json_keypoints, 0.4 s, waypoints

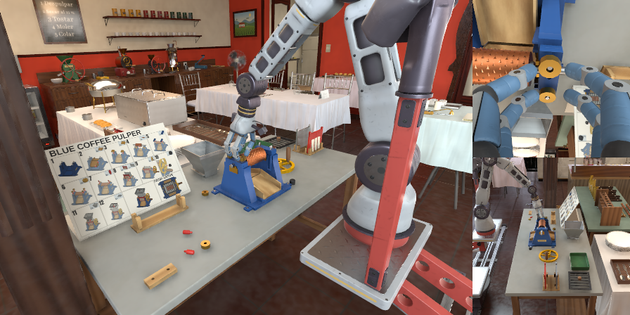R 766 55 190, 25 3 -97, -10 99 1, 32, tips 18 -24 147, 18 24 147, -18 24 147, -18 -24 147. Base. Camera 107 699 550, 67 -64 -38, -70 -71 -3
{"arm": {"points": [736.0, 51.1, 305.8, 768.5, 29.0, 189.5, 763.3, 80.6, 189.8], "thumb": [18.4, -23.9, 146.9], "index": [18.4, 24.0, 146.7], "middle": [-18.4, 23.5, 146.6], "ring": [-18.4, -24.1, 146.9]}, "base": [0.0, 0.0, 0.000]}

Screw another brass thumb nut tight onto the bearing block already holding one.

{"arm": {"points": [739.8, 42.4, 299.5, 779.4, 45.4, 183.3, 743.2, 82.6, 183.6], "thumb": [18.4, -24.0, 147.3], "index": [18.4, 24.8, 146.7], "middle": [-18.4, 22.6, 146.1], "ring": [-18.4, -24.2, 146.8]}, "base": [0.0, 0.5, 0.000]}
